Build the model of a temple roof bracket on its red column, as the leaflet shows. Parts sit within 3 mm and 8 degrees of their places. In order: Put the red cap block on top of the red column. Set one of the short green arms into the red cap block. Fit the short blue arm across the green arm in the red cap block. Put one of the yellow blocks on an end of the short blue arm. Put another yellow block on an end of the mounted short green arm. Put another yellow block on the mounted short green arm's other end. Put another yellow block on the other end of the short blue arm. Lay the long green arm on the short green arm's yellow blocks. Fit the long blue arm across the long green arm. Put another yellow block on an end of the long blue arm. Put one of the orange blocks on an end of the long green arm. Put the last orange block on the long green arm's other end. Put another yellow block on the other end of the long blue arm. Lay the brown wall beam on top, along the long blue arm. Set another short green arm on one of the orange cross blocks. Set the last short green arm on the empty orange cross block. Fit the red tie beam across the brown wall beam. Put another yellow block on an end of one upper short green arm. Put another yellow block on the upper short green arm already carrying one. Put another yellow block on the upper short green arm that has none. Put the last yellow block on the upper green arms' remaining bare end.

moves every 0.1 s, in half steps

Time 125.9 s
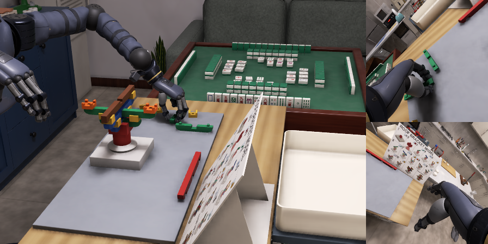C524 R416602504500600500596500473096t515488623i521606624m504606625r487607622l472604602e336597472 L489676658504600499405504531015t515468625i524438626m506438625r490460566l479461560e418606729

L499508499t500495500i500505500m500505500
L500504500t500500499i500501500m500503500
L500502500t501493498i499503499m500503499
Lt502487496i499506498m500505497r500500497l500500498
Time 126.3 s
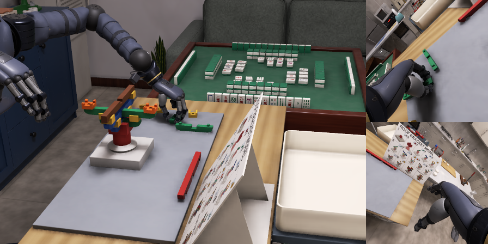C524 R416602504500600500596500473096t515488623i521606624m504606625r487607622l472604602e336597472 L489677658504600499405504531012t515467624i523440626m507440626r490460566l479461559e418606729

Lt502482494i499508497m499507496l501500497
L500498500r500500497
L500488500i499508497m499508496r500500497l501499497
L500472500r500500497
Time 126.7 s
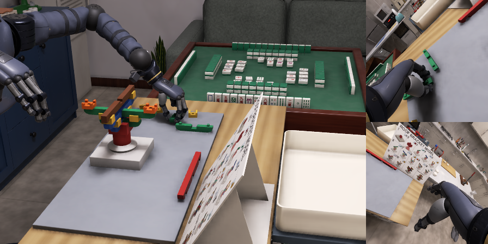C524 R416602504500600500596500473096t515488623i521606624m504606625r487607622l472604602e336597472 L489675658504600499405504531011t515466624i524440625m506440625r490460562l479461556e418606729

L497446497r500500497l500500498
L494424495m500508497r500500497l500500498
L488410486
L479406478r500499498l500499498
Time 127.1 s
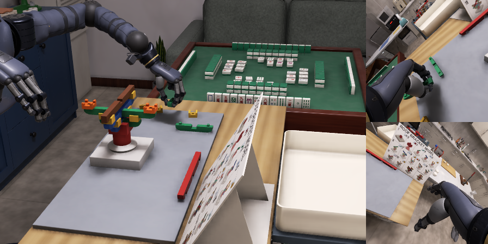C524 R415602504500600500596500473096t515488623i521606624m504606625r487607622l472604602e336597472 L487658656504600499405505530011t515466624i524440625m506440625r490460559l479460553e416603730

Re500502500 L472408469500498500500e503472497
L464414462
L457420452r500499499l500499499
L451428447501498501500
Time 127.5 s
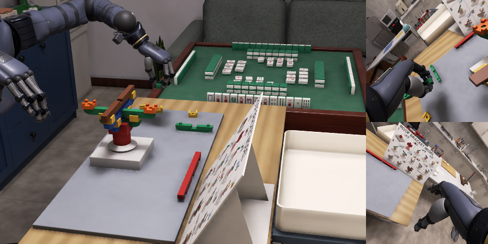C524 R415602504500600500596500473096t515488623i521606624m504606625r487607622l472604602e337598472 L479640647505600499405505529011t515466624i524440625m507440625r490459557l479459552e418598729

L446438443
L442446439500498500500r499499499l500499499
L439452434499496501500
L437458432e543462453
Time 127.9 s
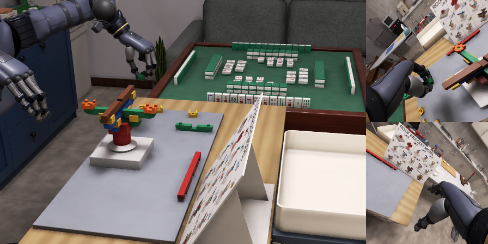C524 R415602504500600500596500473096t515488623i521606624m504606625r487607622l472604602e337598472 L466629634504600499404505527011t515466624i524440625m507440625r490458556l478458551e425592722

L436466431500498500500r500498499e544458446
L434472429500498500500e546456431
L431478427500496500500
L431484427
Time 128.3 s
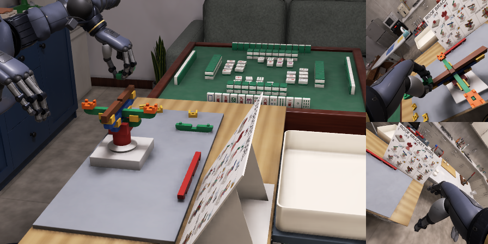C524 R416602504500600500596500473096t515488623i521606624m504606625r487607622l472604602e336597472 L451623618505600499403505525011t515466624i524440625m507440625r490457555l478458551e435583708

L431490427501498501500
L430498425500498503500e536458395
L431508427499496501500
L434518429500496500500
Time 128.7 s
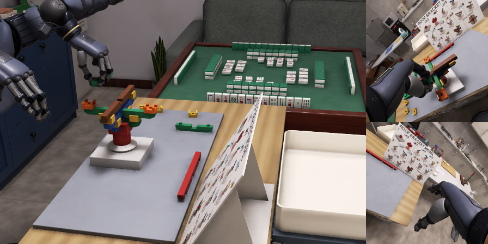C524 R415602504500600500596500473096t515488623i521606624m504606625r487607622l472604602e336597472 L436623602505600499403505523011t515466624i524440625m507440625r490457555l478458551e443574685

L445536442
L458550457
L478540477
L494522495
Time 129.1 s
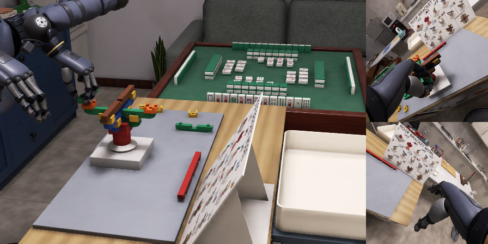C524 R416602504500600500596500473096t515488623i521606624m504606625r487607622l472604602e336597472 L428632594504600499403504522011t515466624i524440625m507440625r490457555l478458551e447575667

L499508501
hold
L500500500
hold
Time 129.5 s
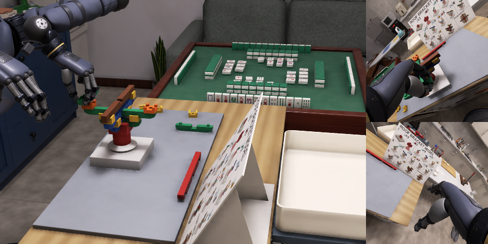C524 R415602504500600500596500473096t515488623i521606624m504606625r487607622l472604602e336597472 L428632595504600499403504522011t515466624i524440625m507440625r490457555l478458551e447576667

hold
hold
hold
L499504499501498501500e496486496
L499508499e491480492
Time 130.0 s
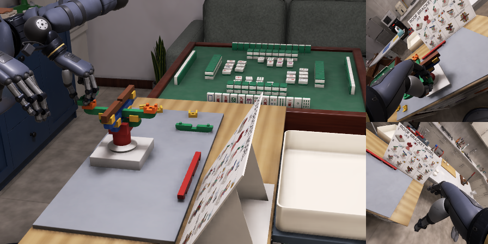C524 R416602504500600500596500473096t515488623i521606624m504606625r487607622l472604602e336597472 L428633595504600500402504521011t515466624i524440625m507440625r490457555l478458551e446575667

L500508497503498500500e494482492
L499510499e497490492
L500512500e498494496
L501512501
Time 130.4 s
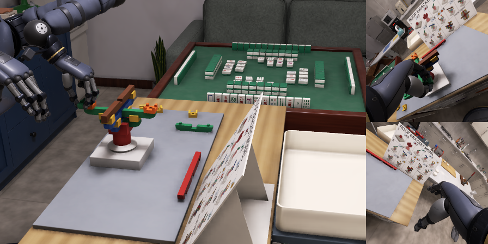C524 R415602504500600500596500473096t515488623i521606624m504606625r487607622l472604602e337598472 L428636594504600501402503521011t515466624i524440625m507440625r490457555l478458551e446572665

hold
hold
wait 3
L500502500t501492498i499504499m500505498
Lt499500500i500501500m500501500
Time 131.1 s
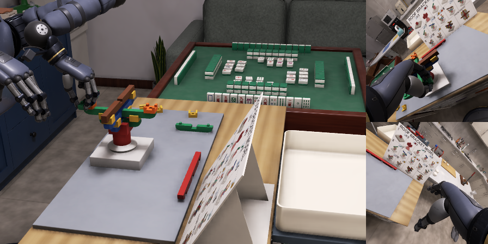C524 R416602504500600500596500473096t515488623i521606624m504606625r487607622l472604602e337597472 L428636594504600501402503521011t515466624i524440625m507440625r490457555l478458551e446572665

Lt500501500i500498500m500498500
L499496501t500502500i500497500m500497500
L499478501t500503500i500496500m500496500
L503456503500498500500t500507500i500493500m500493500r500501502l500501501
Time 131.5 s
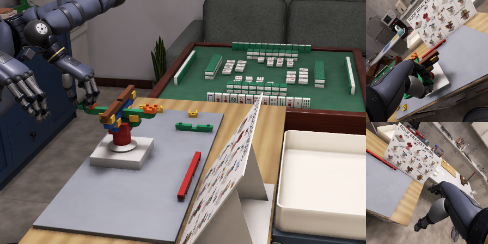C524 R416602504500600500596500473096t515488623i521606624m504606625r487607622l472604602e337598472 L428634594504600501402503521017t515469624i524437625m507437625r490457555l478458551e445572666

L516444512500488500500r500504504l501503503
L534442525500478500500r500501505l500501504e483470536
L553458540500466500500r500501503l500501503e475458548
L568478551500456500500r500499505l501501505e480470549
